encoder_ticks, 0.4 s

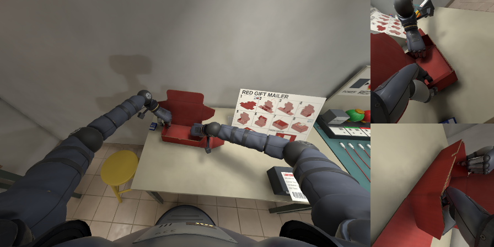R joints 54 31 -85 86 37 -40 -16, 585 -84 785, 45 -25 -85, 26 95 -14, 0, tips 17 34 108, 20 48 105, 7 46 63, -10 44 58, -22 42 50. L joints 60 22 -64 54 90 -77 -78, 599 126 844, 2 10 -99, 17 98 10, 0, tips 16 -39 122, 16 -58 125, 6 -44 66, -10 -42 59, -22 -41 53. Torso joints 735. Base. Head 0 50. Camera 127 0 1442, 64 0 -77, 0 -100 0
2662,2402,1085,3029,2471,1598,1864,0,17,34,108,20,48,105,7,46,63,-10,44,58,-22,42,50,2734,2297,1324,2663,3073,1176,1161,0,16,-39,122,16,-58,125,6,-44,66,-10,-42,59,-22,-41,53,735,0,0,2048,2049,2618

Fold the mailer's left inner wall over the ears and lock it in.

2659,2404,1087,3030,2467,1604,1866,0,20,58,91,24,34,93,7,45,62,-10,43,56,-21,42,51,2732,2294,1324,2657,3072,1178,1157,0,18,-55,116,19,-39,117,6,-45,63,-10,-43,56,-22,-42,52,735,0,0,2048,2050,2617
